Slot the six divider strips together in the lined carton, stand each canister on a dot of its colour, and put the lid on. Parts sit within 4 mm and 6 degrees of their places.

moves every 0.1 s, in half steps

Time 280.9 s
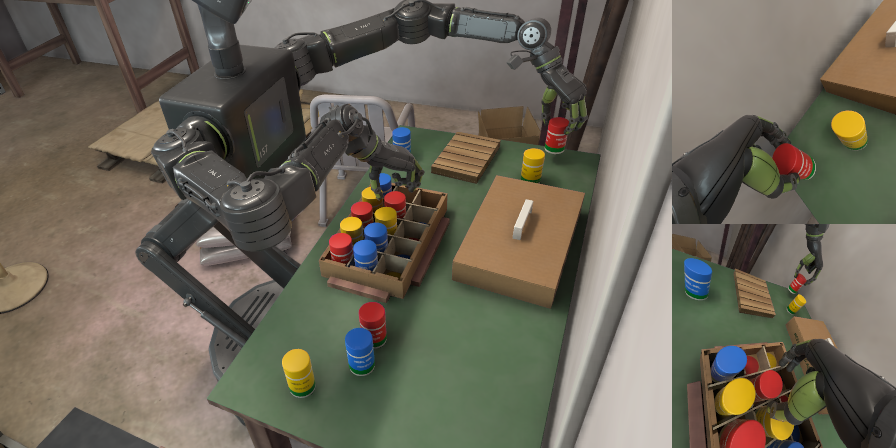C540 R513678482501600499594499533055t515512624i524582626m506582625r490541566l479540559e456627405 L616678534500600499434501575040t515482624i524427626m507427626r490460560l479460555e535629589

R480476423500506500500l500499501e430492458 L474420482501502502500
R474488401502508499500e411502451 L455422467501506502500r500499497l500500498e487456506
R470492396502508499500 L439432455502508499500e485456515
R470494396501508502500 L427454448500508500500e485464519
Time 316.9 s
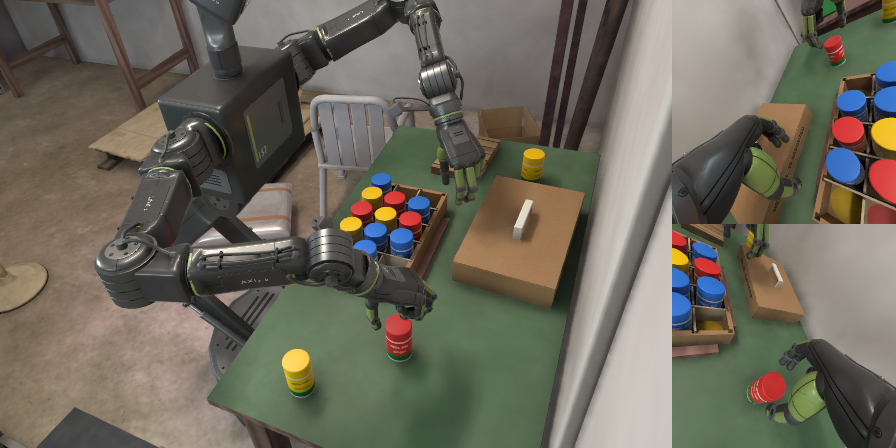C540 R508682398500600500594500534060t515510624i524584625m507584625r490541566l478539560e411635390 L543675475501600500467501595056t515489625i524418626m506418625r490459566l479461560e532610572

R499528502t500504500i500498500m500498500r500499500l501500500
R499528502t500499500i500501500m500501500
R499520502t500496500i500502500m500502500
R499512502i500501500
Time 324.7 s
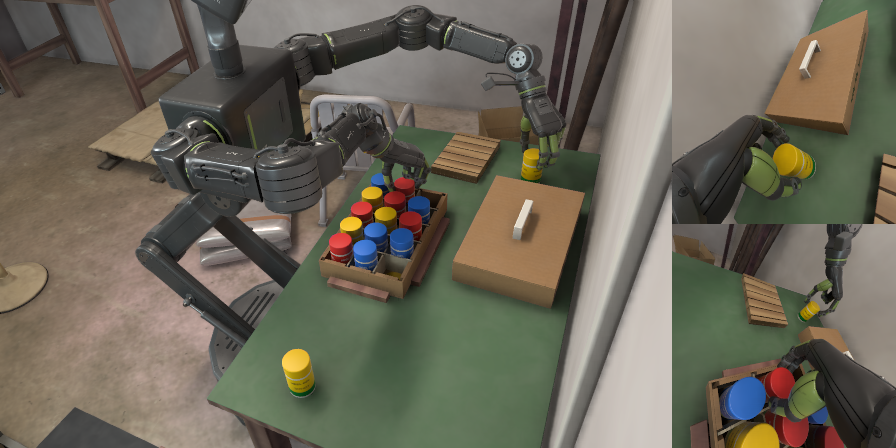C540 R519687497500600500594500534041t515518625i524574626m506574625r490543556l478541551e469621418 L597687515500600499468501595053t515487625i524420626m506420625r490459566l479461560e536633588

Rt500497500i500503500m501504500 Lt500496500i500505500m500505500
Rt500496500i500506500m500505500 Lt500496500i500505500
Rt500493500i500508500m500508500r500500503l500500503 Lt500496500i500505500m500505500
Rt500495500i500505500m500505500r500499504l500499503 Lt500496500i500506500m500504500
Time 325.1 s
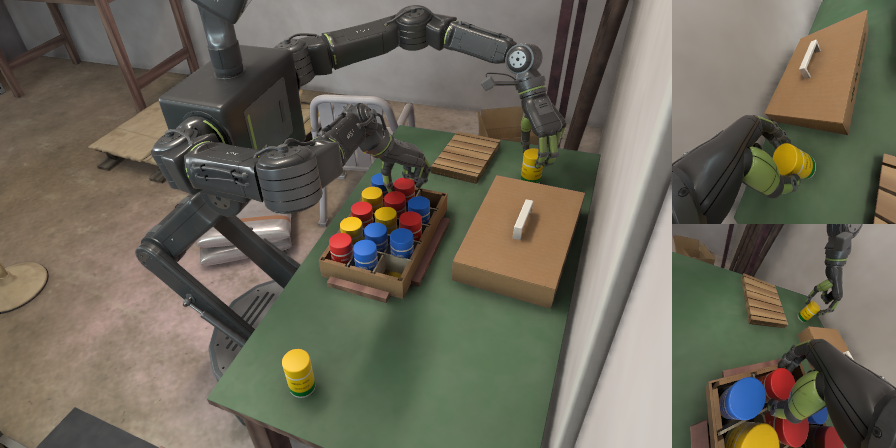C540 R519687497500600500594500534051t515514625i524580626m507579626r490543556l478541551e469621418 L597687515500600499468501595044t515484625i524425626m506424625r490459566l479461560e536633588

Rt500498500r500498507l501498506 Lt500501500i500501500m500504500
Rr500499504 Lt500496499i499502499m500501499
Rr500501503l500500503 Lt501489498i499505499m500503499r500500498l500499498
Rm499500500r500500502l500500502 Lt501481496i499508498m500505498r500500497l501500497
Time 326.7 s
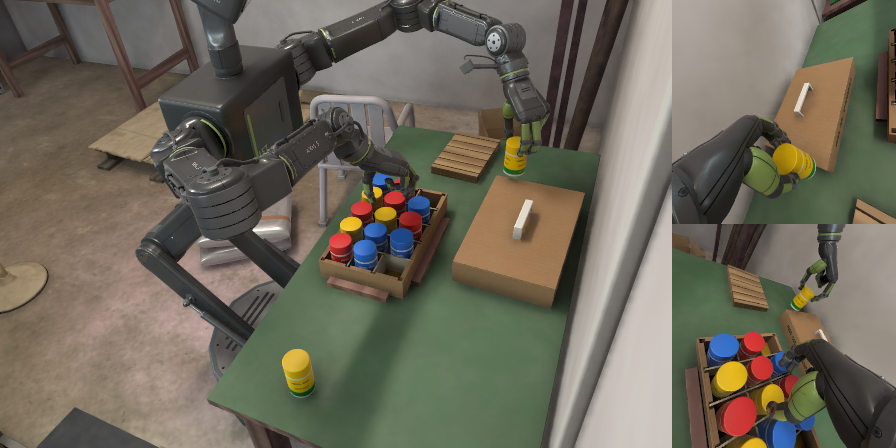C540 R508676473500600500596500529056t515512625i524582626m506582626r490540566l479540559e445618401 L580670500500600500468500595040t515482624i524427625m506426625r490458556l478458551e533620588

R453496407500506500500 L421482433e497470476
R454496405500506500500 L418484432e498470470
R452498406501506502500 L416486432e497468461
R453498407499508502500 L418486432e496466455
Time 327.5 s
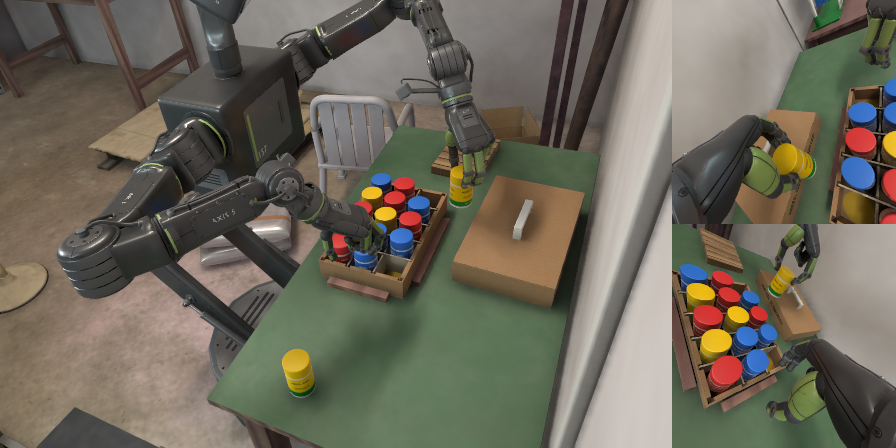C540 R488676432501600501598499519056t515512625i524582626m506582626r490540566l479540559e396631392 L544665471500600500468500595040t515482624i524427625m506426625r490458556l478458551e531606569

R455500407499506502500 L419490436e483470434
R455498407499506502500 L419490434e480472431
R453498409498506501500 L421490433e475474428
R453500409500506500500 L422490437e471478427
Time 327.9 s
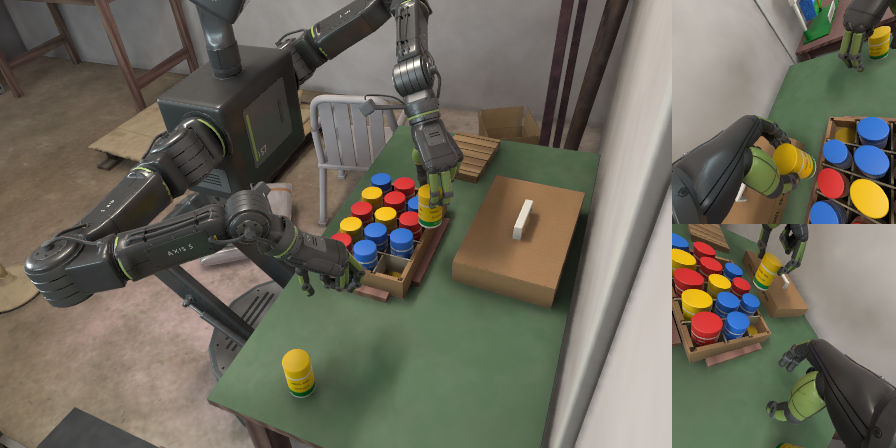C540 R478676411500600500599500515056t515512625i524582626m506582626r490540566l479540559e380638396 L526664456500600500468500595040t515482624i524427625m506426625r490458556l478458551e526599554

R455500409500506500500 L427492442498500501500e468482432
R456502413498506501500 L433494448
R461502422498506501500 L446494457
R466502433 L457498467
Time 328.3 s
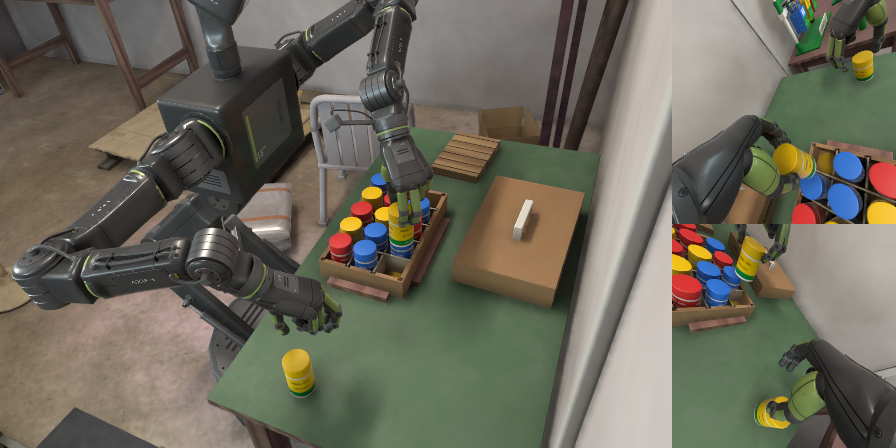C540 R469677391500600500599500510056t515512625i524582626m506582626r490540566l479540559e372643400 L512663444500600500468500595040t515482624i524427625m506426625r490458556l478458551e520596540

R476504451498502501500 L469502478
R482508468498504501500 L480504487
R489508484 L491506496
R497508497 L497506503
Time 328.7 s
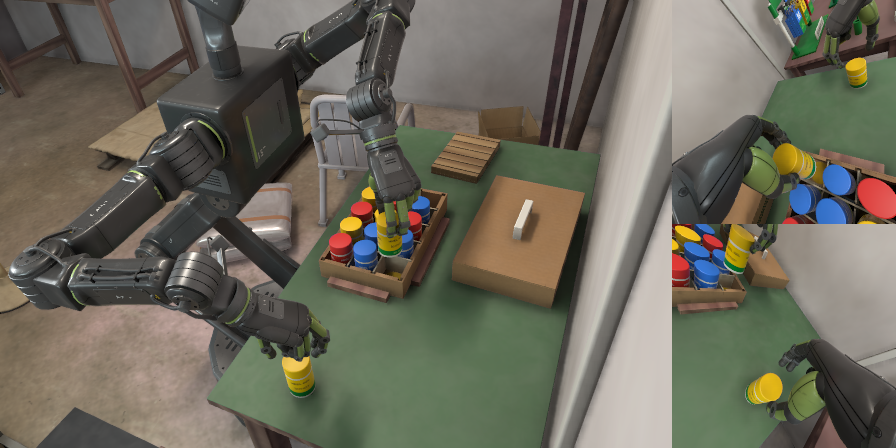C540 R464679382500600500600500508056t515512625i524582626m506582626r490540566l479540559e370644401 L507665440499600500468500595040t515482624i524427625m506426625r490458556l478458551e518597536

R501504504 L501502504
R501500504
hold
R499498502
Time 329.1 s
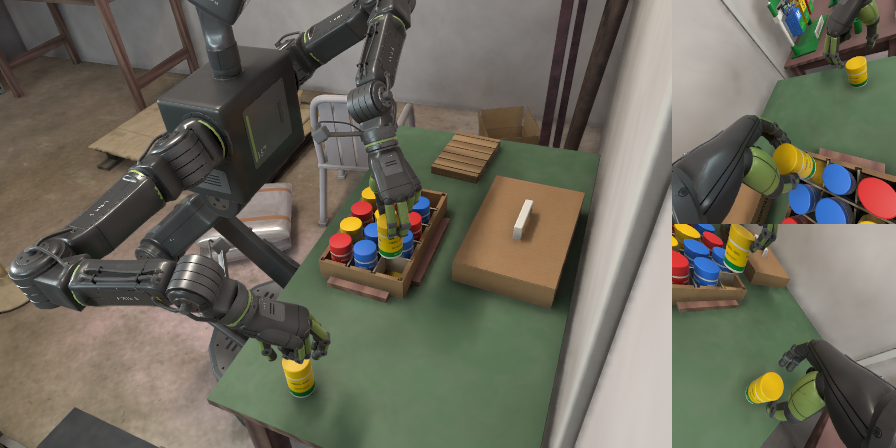C540 R465680382500600500600500508056t515512625i524582626m506582626r490540566l479540559e371644401 L507665440499600500468500595040t515482624i524427625m506426625r490458556l478458551e518597536

hold
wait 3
R501496504 L499496504
R502496506 L500498506
hold
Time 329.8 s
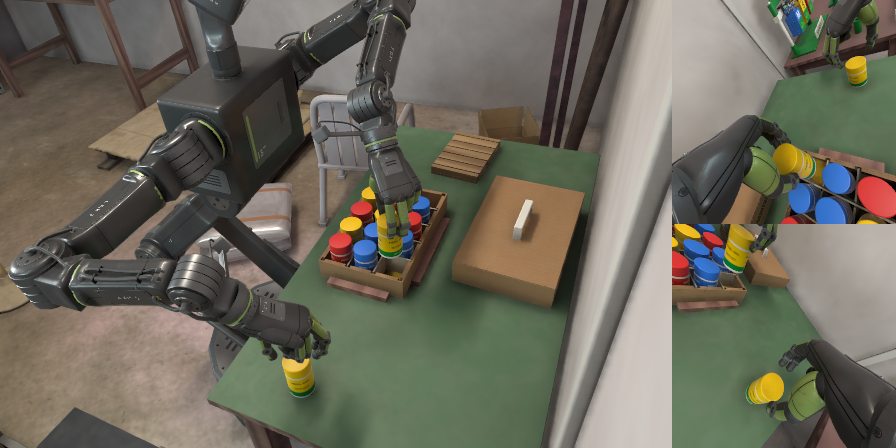C540 R465680383500600500600500508056t515512625i524582626m506582626r490540566l479540559e371644401 L507666440499600500468500595040t515482624i524427625m506426625r490458556l478458551e518597536

hold
hold
R499508504t500498500i500502500m500502500 L501500502499498498500
R500520506 L500508500
R499526504500498500500 L498522501
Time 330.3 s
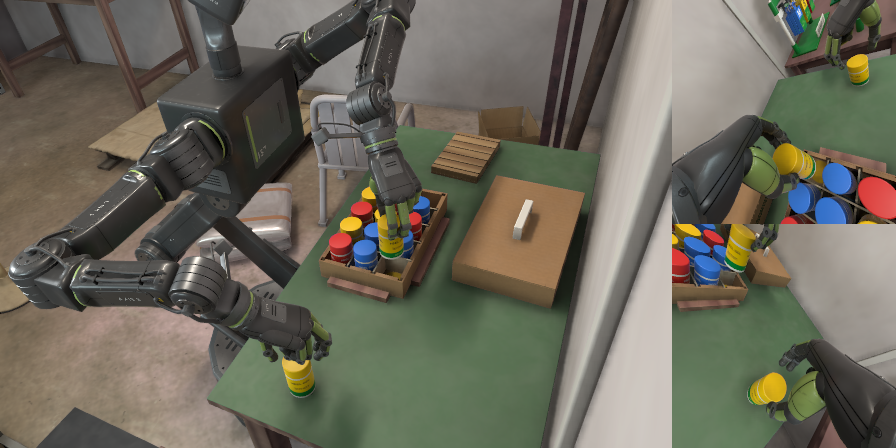C540 R465682383500600500600500508058t515511625i524583626m506584626r490540566l479540559e370644401 L507667440500600499467501595040t515482624i524427625m506426625r490458556l478458551e518597535

R499526502 L499536502e498508486
R499522502 L501546504e499510484
R499512502 L499550504
R499506502 L497548505e510530485
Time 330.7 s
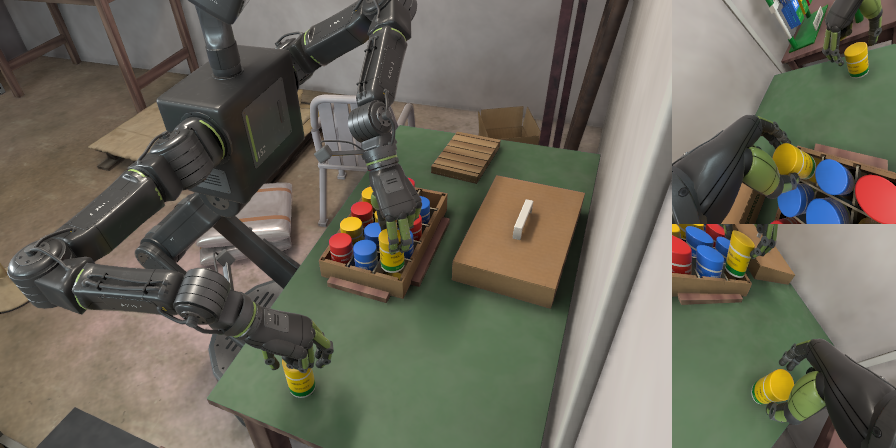C540 R465687383500600500600500509059t515510625i524584626m506584626r490540566l479540559e370643401 L507675440500600500467500595040t515482624i524427625m506426625r490458556l478458551e518600533

L499544502e517540487
L501536502500500500500e514534490
L501524502
L499516502
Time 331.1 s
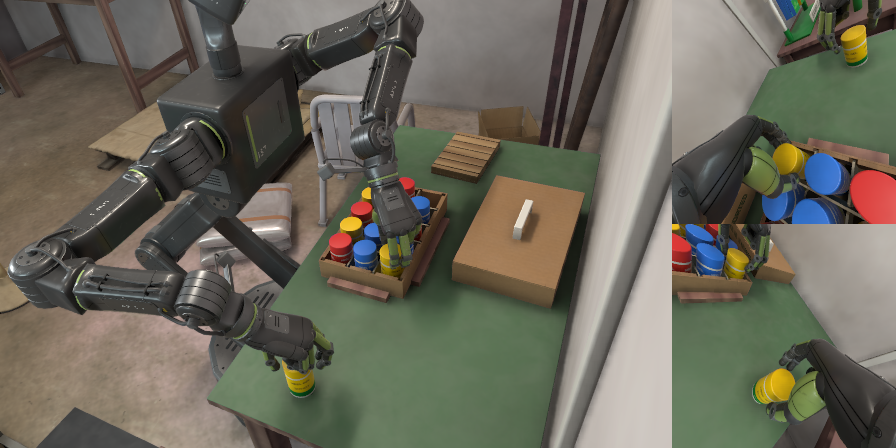C540 R465688383500600500600500509059t515510625i524584626m506584626r490540566l479540559e370644401 L507685440500600500467500594040t515482624i524427625m506426625r490458556l478458551e521606531

L499506502
L499502504
hold
hold
Rt500505500i500496500m500495500 L499498502t502491499i499505499m500504499
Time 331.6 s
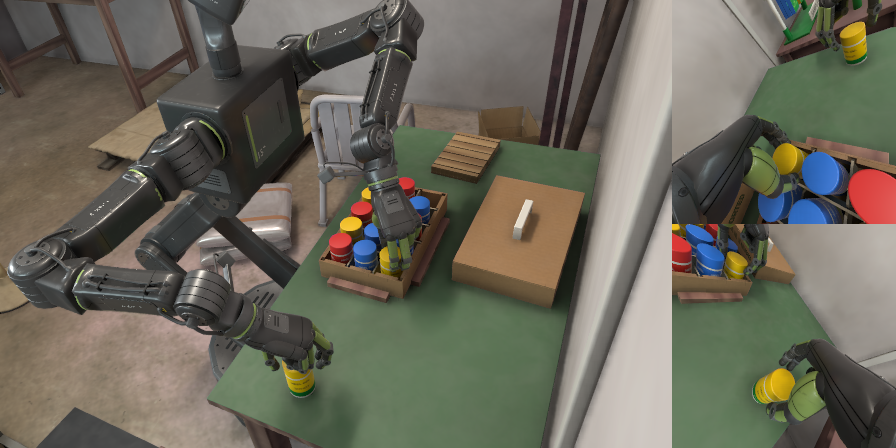C540 R465688383500600500600500509059t515510625i524584626m506584626r490540566l479540559e370644401 L507687440500600500467500595040t515482624i524427625m506426625r490458556l478458551e521607531

Lt500501500i500501500m500501500
Ri500495500m500495500 Lt500502500i500498500m500498500
Rt500504500i500495500m500494500 Lt500504500i500496500m500496500
Rt500504500i500495500m500494500 Lt500506500i500492500m500492500r500501502l500501501
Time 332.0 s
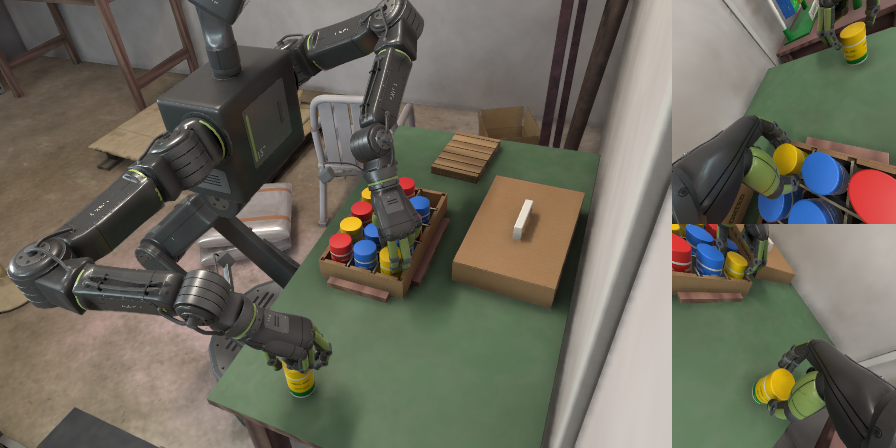C540 R465688383500600500600500509049t515515625i524578626m506578626r490540566l479540559e370644401 L507687440500600500467500594045t515484624i524425625m506424625r490458556l478458551e521607530

Rt500504500i500494500m500494500 Lr501503503l501503503
Rt500499500i500494500m500494500 Lt500503500m500496500r500501506l501502505
Ri500494500m500499500 Lr500501504
Rt500502499i500498499m500498499 Lt500499500r500500503l500500502
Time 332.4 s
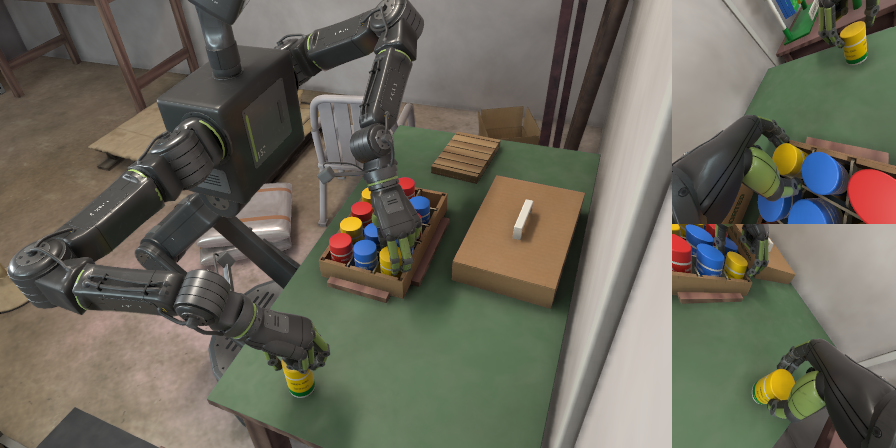C540 R465688383500600500600500509043t515514625i524572626m506573626r490540566l479540559e370644401 L507687440500600500467500594056t515489624i524418625m506418625r490460561l479461555e521607530

Rt501511498i499498499m500497498r500500499 Lr500500502l500500503
Rt501518497i499495498m500493497r500500497l500500497 Lr500500502
Rt501520497i499492499m500491498l501500497 Lr500500502l500500503
R499490504t501518497r500500497 L499492502r500500502
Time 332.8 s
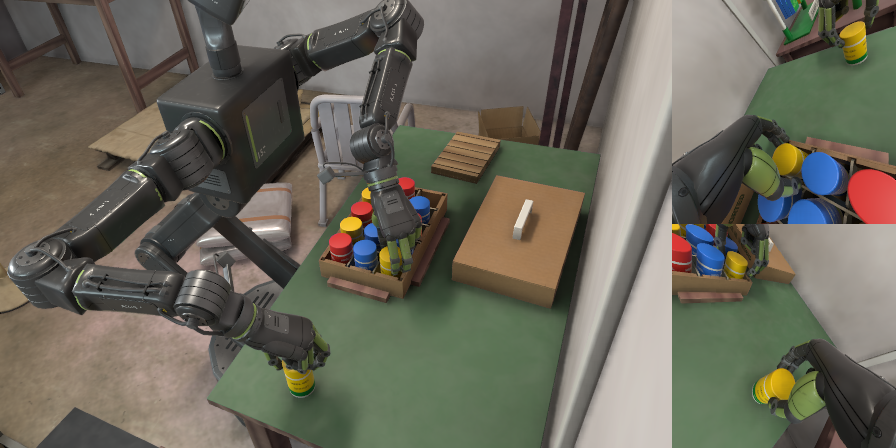C540 R465688383500600500600500509040t515517624i524572625m506573625r490540563l479540557e370644401 L507687440500600500467500595055t515488624i524418625m506418625r490460563l478461558e521607530

R499480504m500491498r500500497l501501498 L499482502r500500502
R502466506i499491498m500490497l500500498 L505468505500498500500r500500502l501500501
R505450511r500500497l500500498 L517456508500494500500
R513438523r500500497l500500498 L537454514500488500500
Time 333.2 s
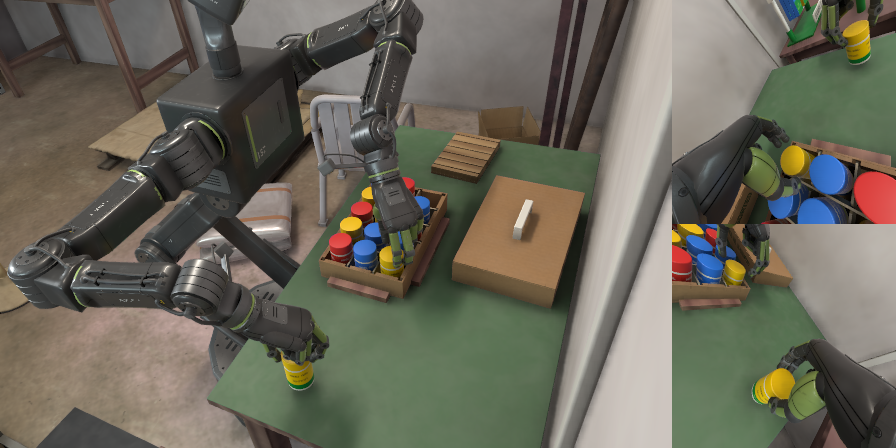C540 R465682384500600500600500509040t515518624i524572626m506573626r491540560l479540555e370643401 L509681440500600500465500594055t515488624i524418625m506418625r490460566l479461559e521605533

R524432539500498500500 L560462522500482500500e503482526
R535436557500496500500m500491497r500501498l500501498 L581472529500476500500
R543444571500494500500 L594480531500470500500
R548456582500494500500 L601488533500468500500
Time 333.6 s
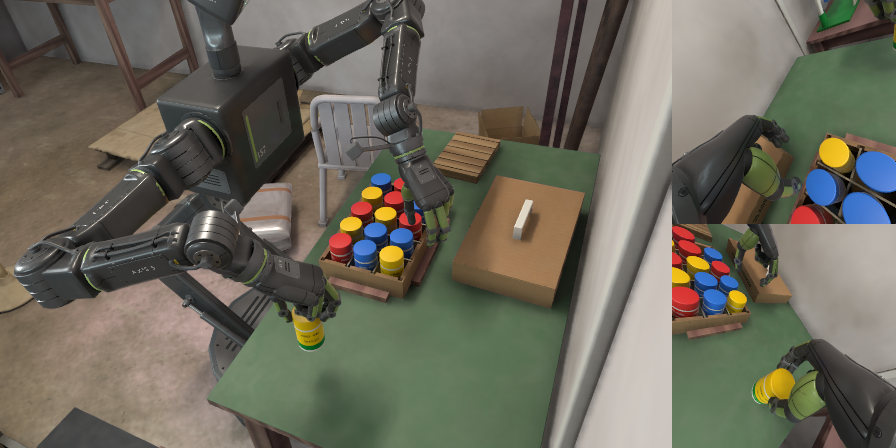C540 R472669395500600500599500512040t516518624i524572625m506573625r491541558l479541552e377640397 L526675445500600500449500586055t515488624i524418625m506418625r490460566l479461560e524602540

R551466585500494500500t500517497r499501498l500501499 L601492532500470500500
R552474587502494499500 L599496532500470500500e521526521
R553480589502494499500e560462485 L599498534499468498500
R555484590500494500500 L602498535499468498500
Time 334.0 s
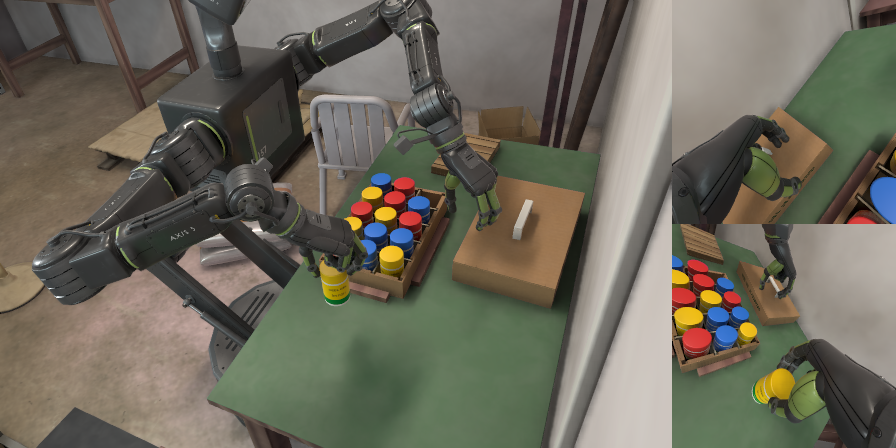C540 R484664414500600501599500516040t515517624i524572625m506573625r490542556l478542551e389633393 L548674452499600500430500572055t515488624i524418625m506418625r490460566l479461560e528607545

R554486588499494498500r500502499 L601496533499468498500
R554492593500494500500 L594500531500470500500
R553492591500494500500 L581502527500474500500
R553496591500494500500e589458506 L564504521499480498500e510528497
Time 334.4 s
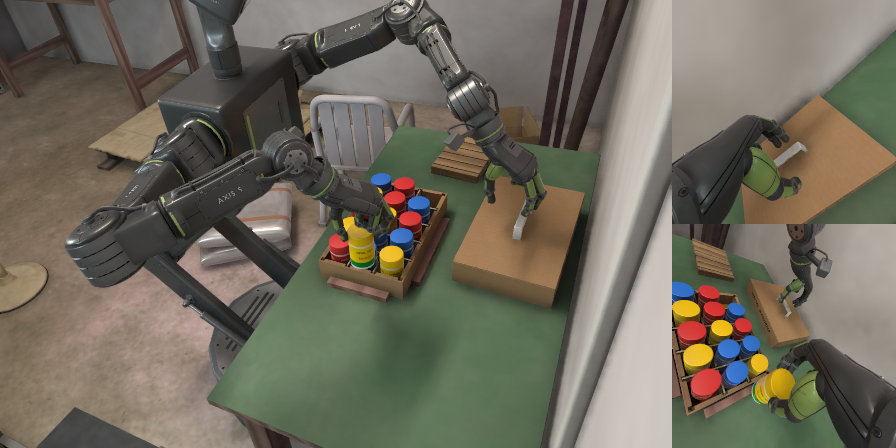C540 R496662434499600500598501521040t515517624i524572625m506573625r490543556l478542551e407624391 L569675458499600500416499554055t515488624i524418625m506418625r490460566l479461560e530611545

R553496591501494498500e591458513 L546508516499486498500e510528497
R553496591499494498500e595464519 L527510513499492498500
R554498593500494500500e599468526 L510510507
R553498591502494499500e595468535 L501506502
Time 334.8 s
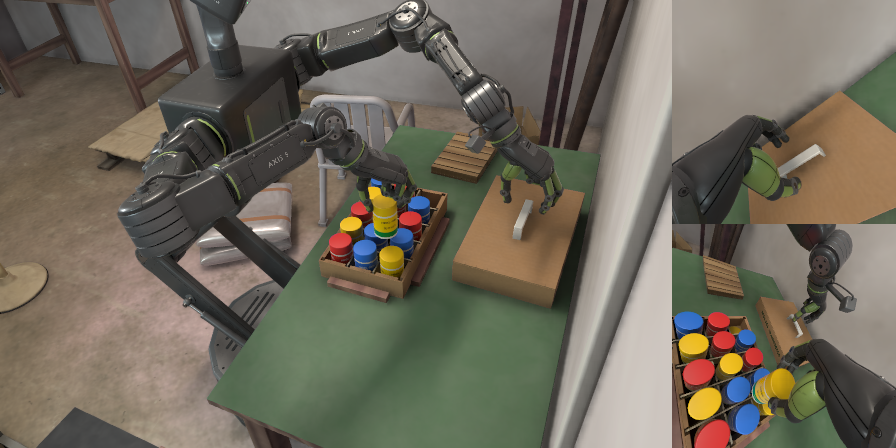C540 R508662453499600500597501525040t515517624i524572625m506573625r490543556l478542551e428615396 L576677460500600500412500548055t515488624i524418625m506418625r490460566l479461560e531615545

R555496590501494498500 L498502501
R555498590499494498500
R553500591499494498500
R550500588500494500500e581484558
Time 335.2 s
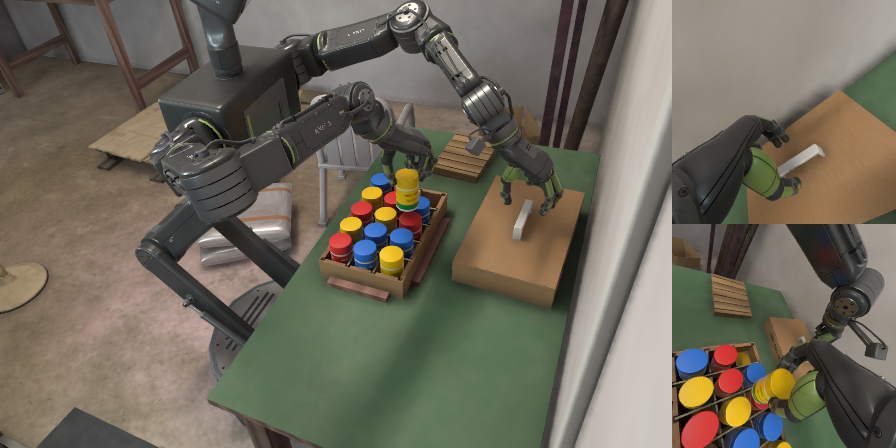C540 R521662473499600500595501530040t515517624i524572625m506573625r490543556l478542551e449610406 L576678460500600500412500548055t515488624i524418625m506418625r490460566l479461560e531616545

R545500579e570486557
R538502568499496498500e558494550
R532502553499496498500e545500541
R524504539e534504530
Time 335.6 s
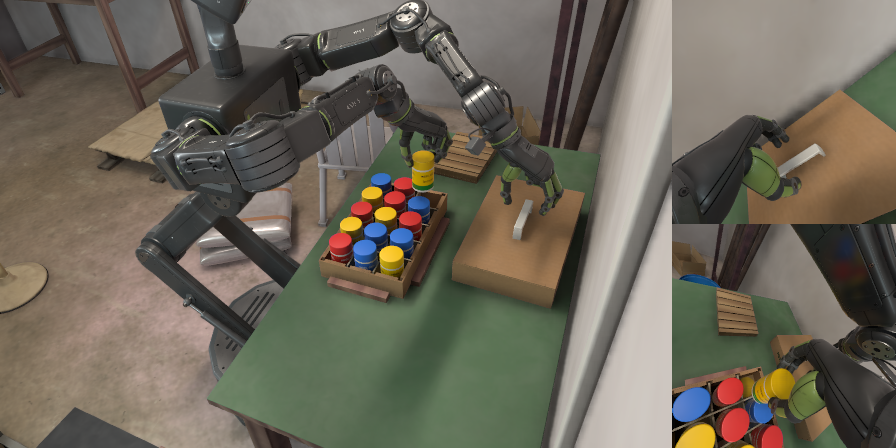C540 R530663488499600499594501533040t515517624i524572625m506573625r490543556l478542551e463608418 L576678460500600500412500548055t515488624i524418625m506418625r490460566l479461560e531616545

R514506527502498499500e522506519
R506506515
R501506504
R498504501
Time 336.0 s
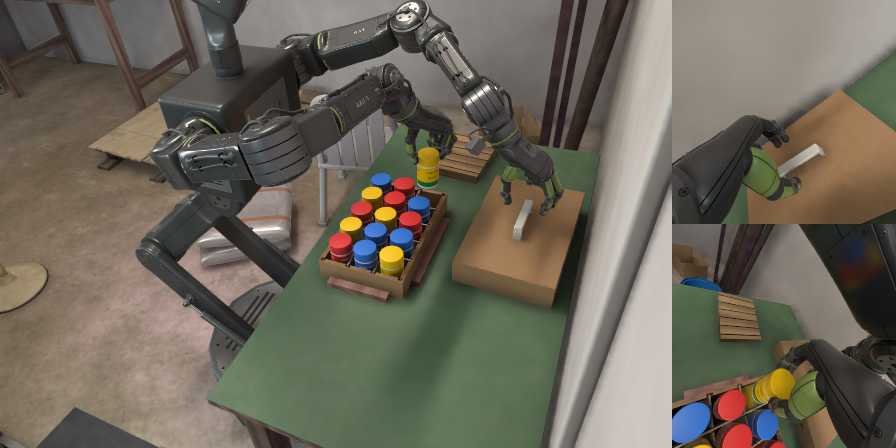C540 R532665492499600500594501534040t515517624i524572625m506573625r490543556l478542551e466609420 L576678460500600500412500548055t515488624i524418625m506418625r490460566l479461560e531615545

hold
hold
R498498501
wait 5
R496498499 L496498499
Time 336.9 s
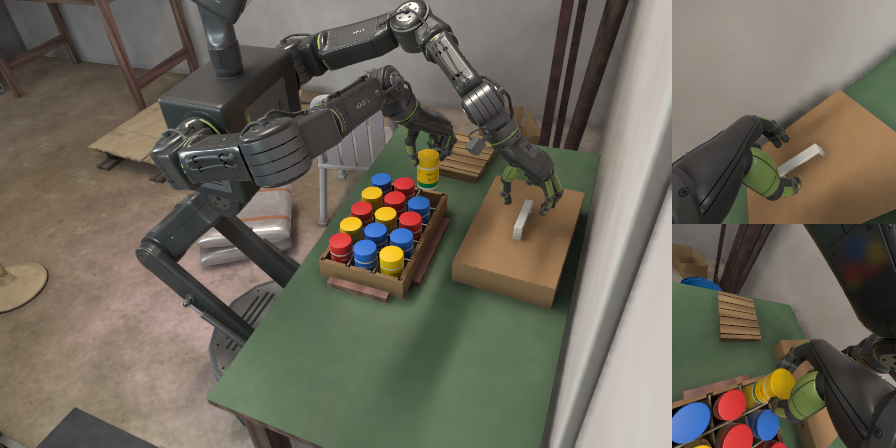C540 R532666492499600500594500534040t515517624i524572625m506573625r490543556l478542551e466609420 L576678460500600500412500548055t515488624i524418625m506418625r490460566l479461560e531615545

hold
hold
hold
R498502501499500498500 Lt500490500i500511500m500510500
R498508499499500496500 Lt500495500i499503500m500502500
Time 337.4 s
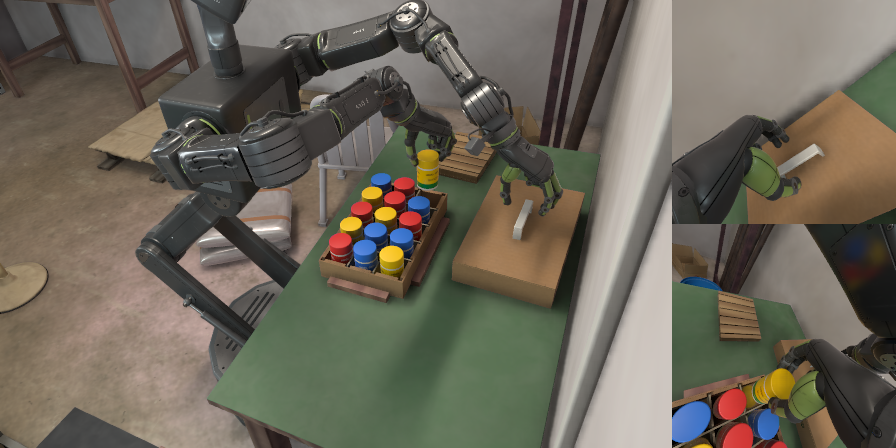C540 R532666492500600500594500534040t515517624i524572625m506573625r490543556l478542551e466610420 L576678460500600500412500548052t515487624i524420625m506420625r490460566l479461560e531615545

R498522499 Li500504500m500503500
R498534501 Lt500496500i500504500m500505500
R498544501 Li500505500m500505500
R498550501 Li500505500m500505500
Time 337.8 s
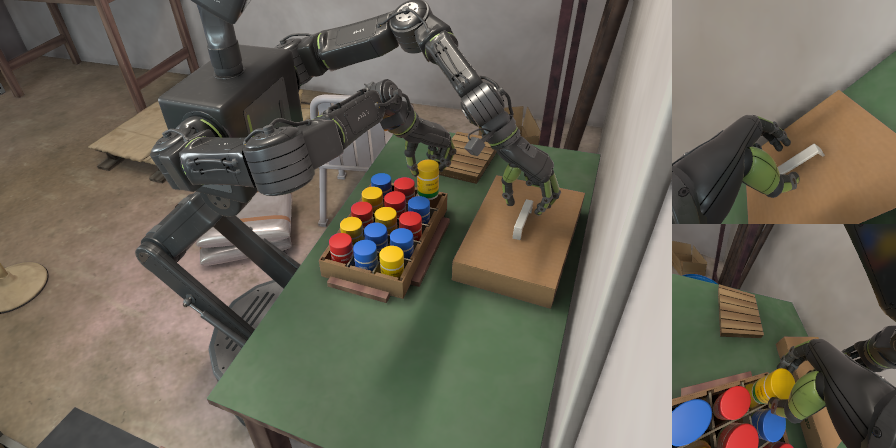C540 R532674491501600500594499534040t515517624i524572625m506573625r490543556l478542551e467613419 L576678460500600500412500548038t515480625i524427626m506427625r490460566l479461560e531615545

R498548501e511522503 L498506501500498500500t500496499
R498544501e509518504 L498514499t501490498i499506499m500505499r500499498l500500498
R498536501 L498518499t500497500i500502500m500501500r500499500l500500499
R496528501 L498520501t500502500i500499500r500500501l500500501
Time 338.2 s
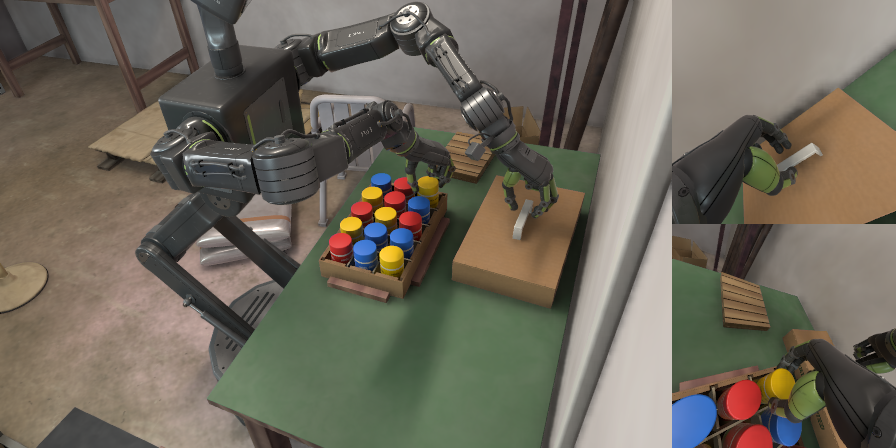C540 R532684491501600500594499534040t515517624i524572625m506573625r490543556l478542551e469618419 L576681460500600500412500548027t516473623i523432625m506431625r490459565l479461558e531617544

R498516501 L498516501t499505501r500500501l500500501
R498508501 L496510501
R498502501
L499500502
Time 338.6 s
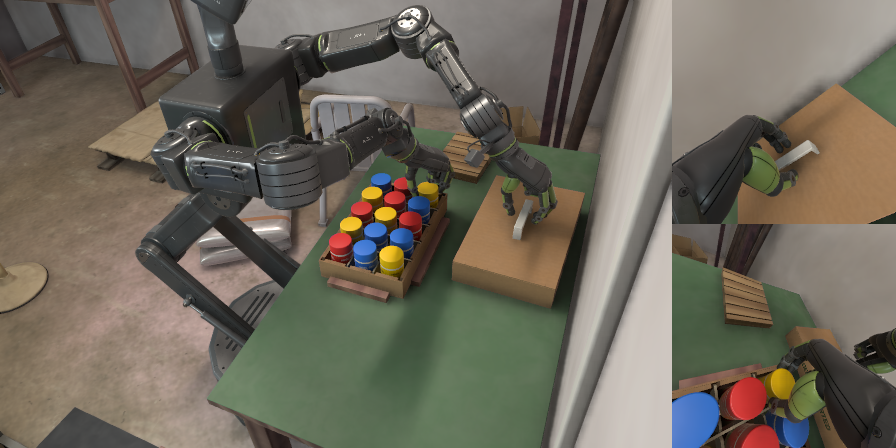C540 R532687491501600500594499534040t515517624i524572625m506573625r490543556l478542551e469620419 L576684460500600500412500547034t515478624i524429625m506429625r490460566l479461559e532618544

hold
Rt502518497
hold
hold
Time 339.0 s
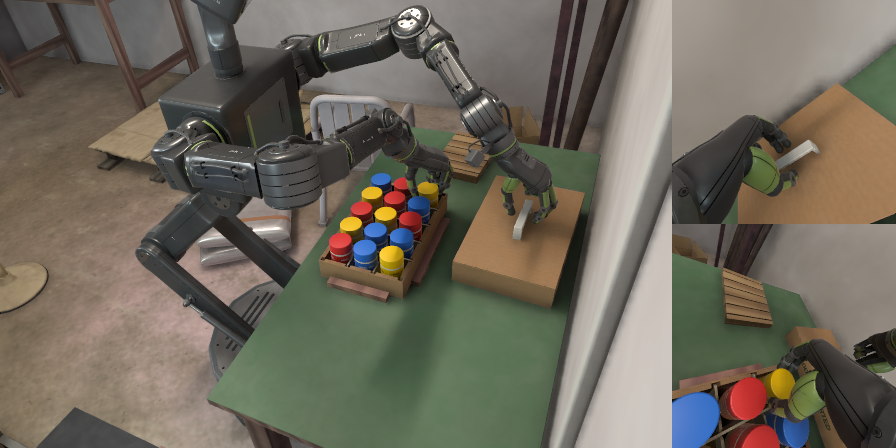C540 R532687491501600500594499534040t515517624i524572625m506573625r490543556l478542551e469620419 L576684460500600500412500547034t515478624i524429625m506429625r490460566l479461559e532618544

R498498501t500509499i499496499m500495499 Lt500494500i500505500m500504500
Rt499500500i500499500m500500501
Rt499498500i500502500m500502500 Li500505500m500505500
Rt500496500i500504500m500504500 Lt500496500i500505500m500505500
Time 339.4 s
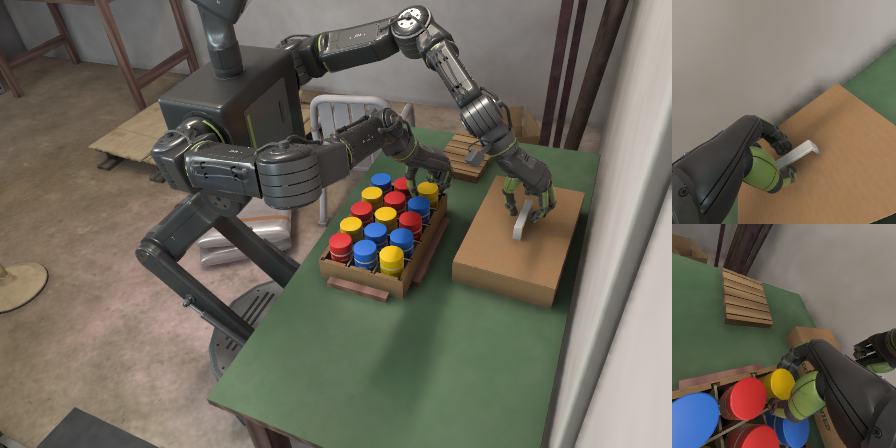C540 R532687491501600500594499534042t515516624i524573625m506573626r490543556l478542551e469620419 L576684460500600500412500547025t515473624i524433625m506433625r490460566l479461559e532618544

Rt500493500i500510500m500509499r500499502l500499501 Lt500496500i500505500m500504500
Rt500495500r500496503l500500503 Lt500496500i500505500m500505500
Rt500498500i500506500r500499505l500499504 Lt500496500i500505500m500505500
Rt500501500i500501500m500501500r500499504 Lt500496500i500505500m500505500
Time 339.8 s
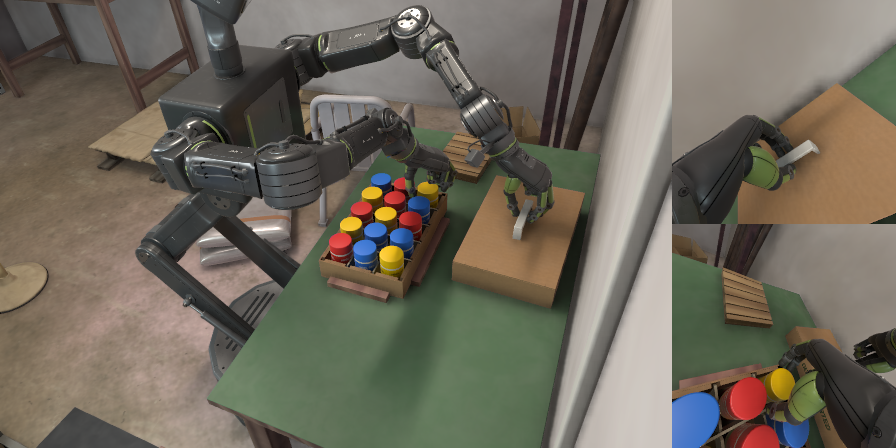C540 R532687491501600500594499534057t515510624i524582626m506582625r490540559l478541554e469620419 L576684460500600500412500547015t515468624i524439626m506439625r490460566l479461559e532618544

Rr500500507l501497504 Lt500500499i500501500m501500500
Rr500499505l501498503 Lt501490497i499505498m500504498r500500499l500500499
Rr500499504l501499503 Lt502479492i498510496m499509495r500500497l500500497
Rr500500502 Lt503472489i497514495m499513494l501500497
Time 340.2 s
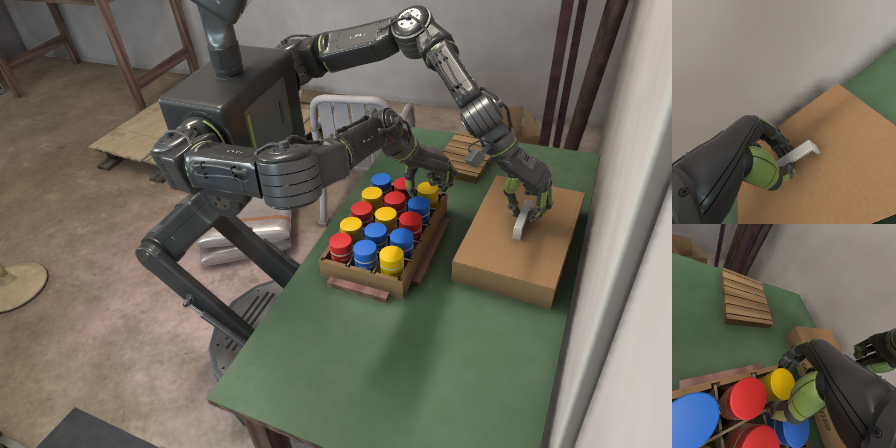C540 R532687491501600500594499534056t515511624i524582626m506582625r490540565l479539558e469620419 L576684460500600500412500547012t515467624i524440625m506440625r490460565l478461558e532618544

R498492501l500500502 Lr500500497
R498480501 Lr500500497l501499498
R498466499 L498490501i498514494l501499498
R495452495 L498480501r500500497l500500498
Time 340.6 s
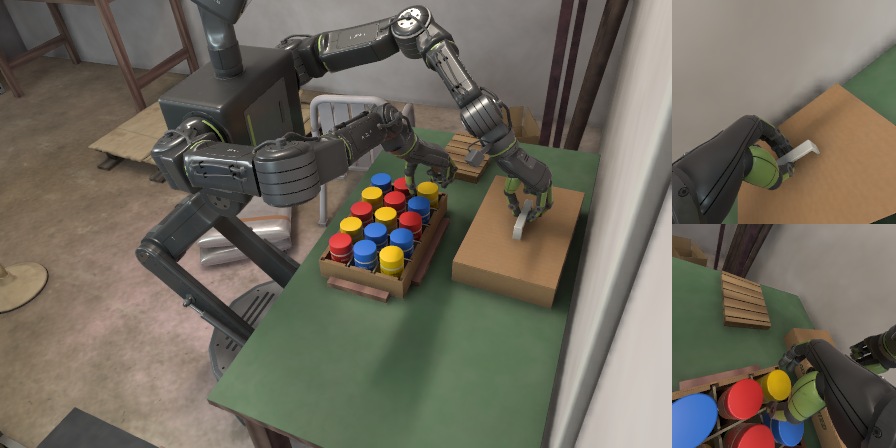C540 R532685491501600500594499534056t515511624i524582626m506582625r490540566l478539560e469618419 L576684460500600500412500548010t515466624i523441626m506440625r490460562l479460556e532618544

R485450475 L498464501r500500497l500500498
R473460443498498501500e451480460 L496450501
R464468419e432488443 L494432500i498513495r500499497l500499498
R457472408500498500500e419500436 L492418500
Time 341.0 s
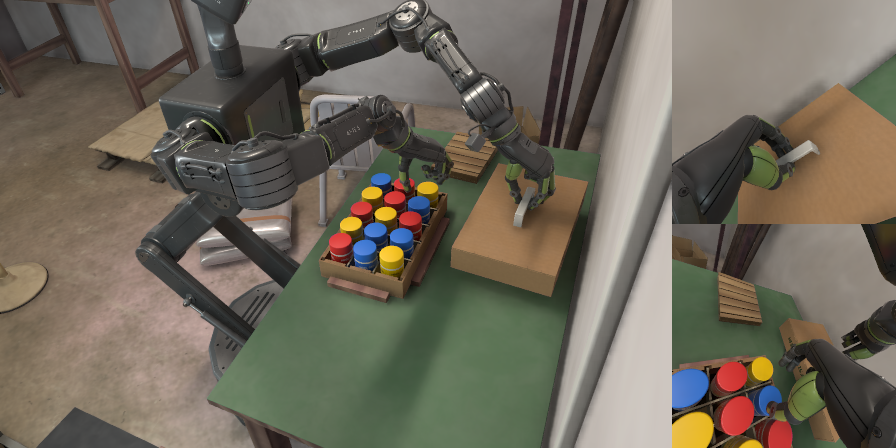C540 R527675480501600499594499535056t515511624i524582626m506582625r490540566l478539560e458614411 L576673460500600500412500548010t515466624i524441625m506440625r490459558l479460553e531614545

R454472403e411506436 L482406503
R454476403501496502500e409512443 L470404504r499499499l500499499
R456476404e412518453 L449420510501498502500
R455478402e409520459 L421450514
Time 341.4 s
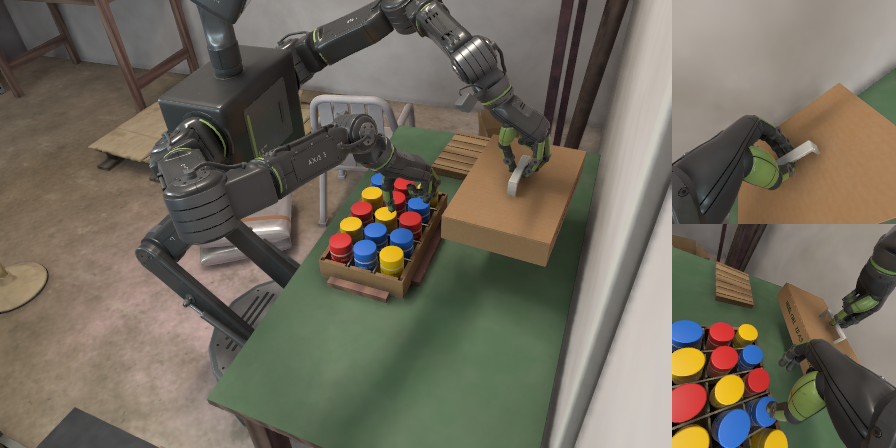C540 R519670461501600500593499536056t515511624i524582626m506582625r490540566l478539560e438616398 L571656460500600500412500547010t515466624i524441625m506440625r490458557l478459552e527604548

R456478404498498501500e412522467 L403478517500498500500r500499499
R455478402498496501500e414524475 L397492517
R456480404e420526481 L395498518501498502500
R458480404501498502500m500501500e428524487 L395498518501498502500t498474489i497517494m499509496
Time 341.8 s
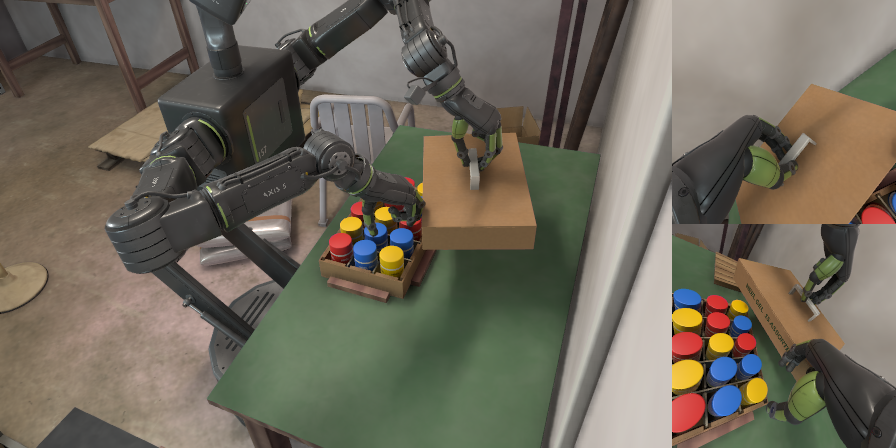C540 R509666439501600500592499538055t515511624i524582626m506581625r490540566l478539560e418622392 L550651464500600500411501546010t520466624i524438626m506443624r490458556l478458551e523595553

R457480402501498502500 L395498520t495474489i497518493m499506497
R457480402 L395498518501500502500e473466501
R455482402499498502500 L395498518e469466494
R456480404498496501500 L395500520500498500500i498514495m500513494e470470490
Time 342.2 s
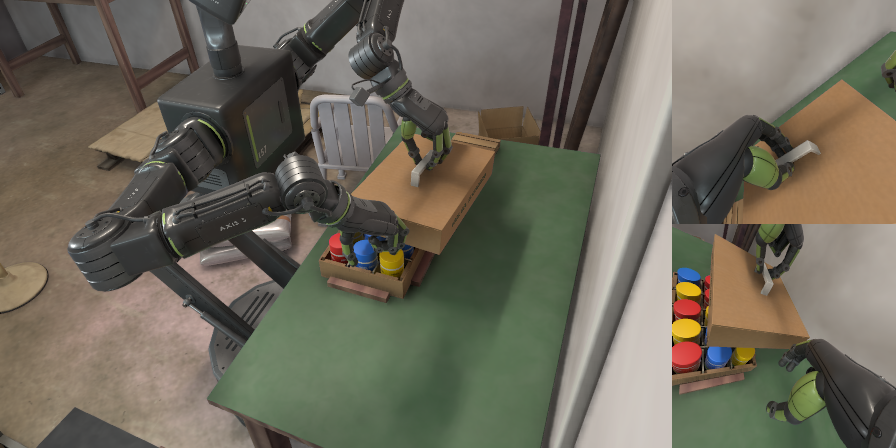C540 R498661414500600500592500539055t515511624i524582626m506582625r490540566l478539560e404627391 L524652468500600500410500545010t513465624i524441625m505439626r490457556l478458551e517587554

R460482412 L409516518e476478482
R463486423 L431540513e486492473
R472492437501498502500 L455554509501500502500t504476490m499515493e496504470
R480498452 L477558507e502514470
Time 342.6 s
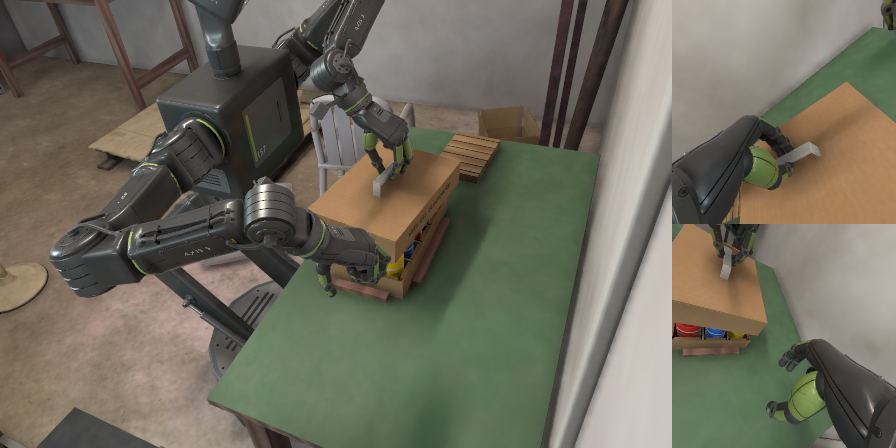C540 R490659397501600501591499541055t515511624i524582626m506582625r490540566l478539560e397629392 L508659471501600500410501544010t513465624i524441625m506439626r490457556l478458551e514585549

R488504472 L491548505
R493508490498500501500 L497534503
R498506501 L499520502
R499502504 L499512502
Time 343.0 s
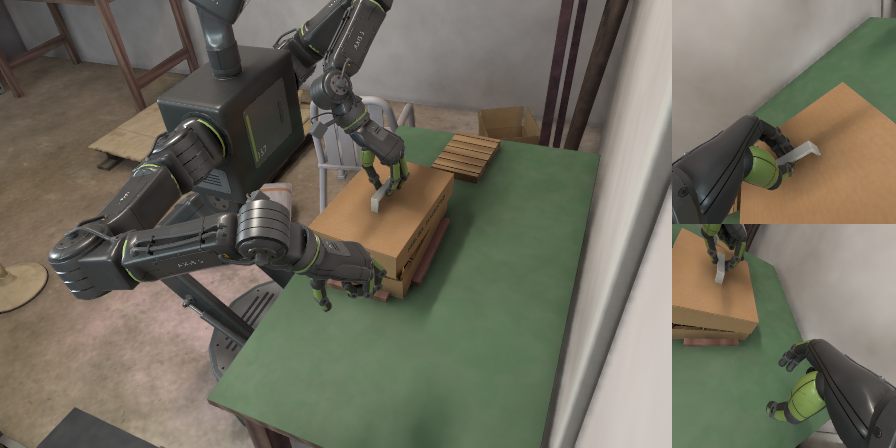C540 R488660392500600500591500541055t515511624i524582626m506582625r490540566l478539560e396630392 L507667471500600500410500544010t514465624i524441625m505440625r490457556l478458551e515588546

L499506502
L499502502
Lt505475490m500514493
hold
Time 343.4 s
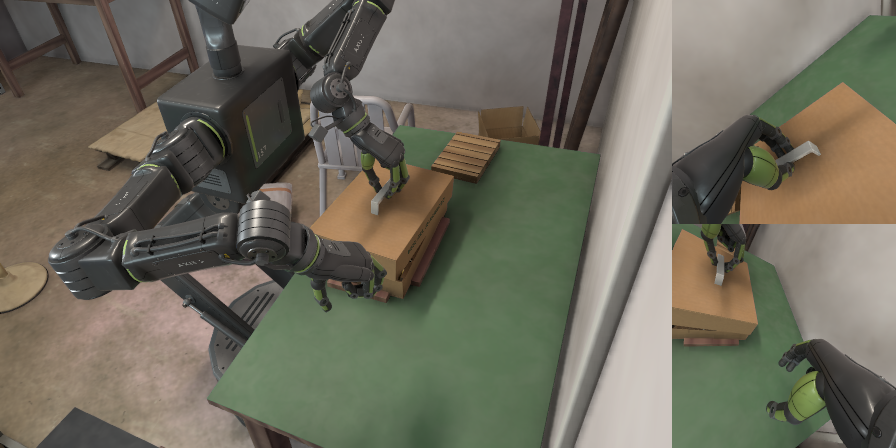C540 R488661393500600500591500541055t515511624i524582626m506582625r490540566l478539560e396630392 L507669471500600500410500544010t514465624i524441625m505440625r490457556l478458551e515588545

hold
hold
hold
R501498504 L501498504
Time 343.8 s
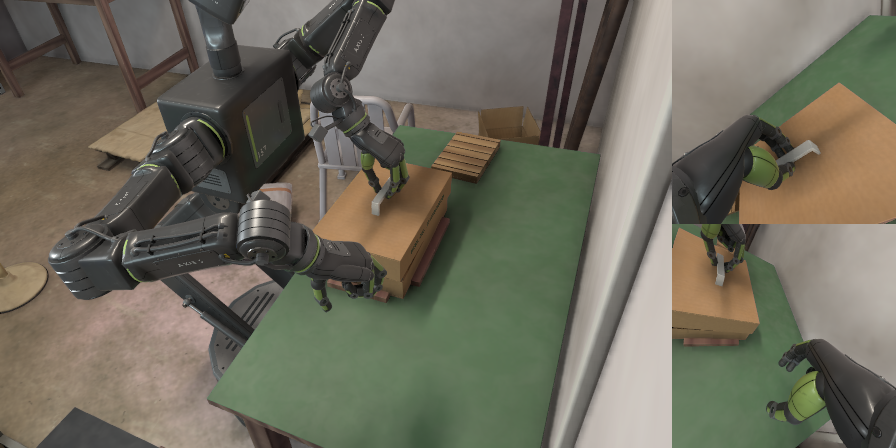C540 R488661393500600500591500541055t515511624i524582626m506582625r490540566l478539560e396630392 L507669471500600500410500544010t515466624i524441625m506440625r490457556l478458551e515588545

L502498506
R499496504
hold
hold
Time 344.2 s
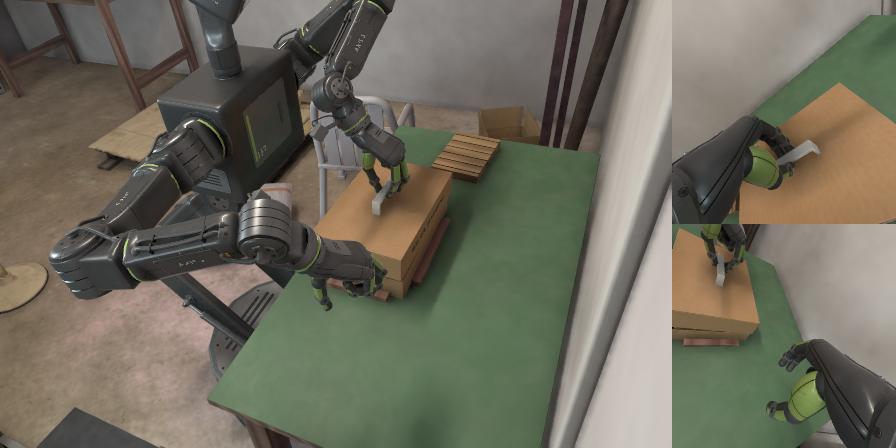C540 R489660393500600500591500541055t515511624i524582626m506582625r490540566l478539560e396630392 L507669471500600500410500544010t515466624i524441625m506440625r490457556l478458551e516588546

L498500501501496496500
L496502501502494493500
L496506501503496495500
L499510502
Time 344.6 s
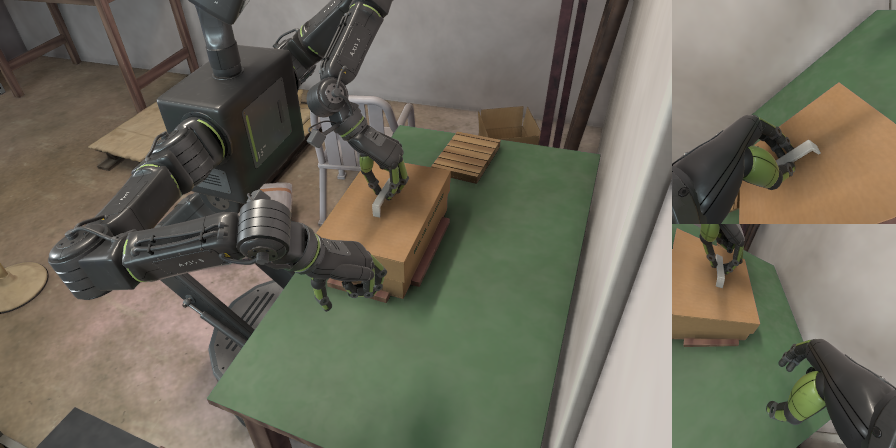C540 R488660393500600500591500541055t515511624i524582626m506582625r490540566l478539560e396630392 L507671471503600501409502541010t515466624i524441625m506440625r490457556l478458551e514588543

L499512504
L499512504i497514494
L499512502
L499514502
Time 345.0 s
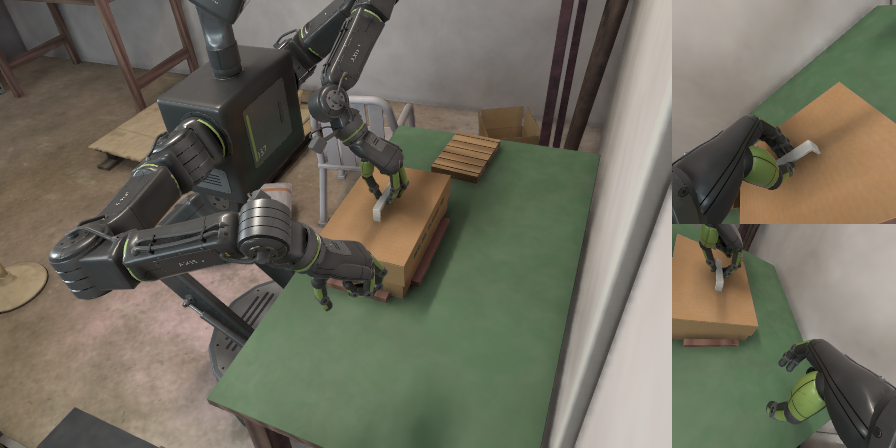C540 R489660393500600500591500541055t515511624i524582626m506582625r490540566l478539560e396630392 L507674471503600501409502541010t515466624i524441625m506440625r490457556l478458551e515589541

L499514502
L499512502
L499508502e495500491
L501504502
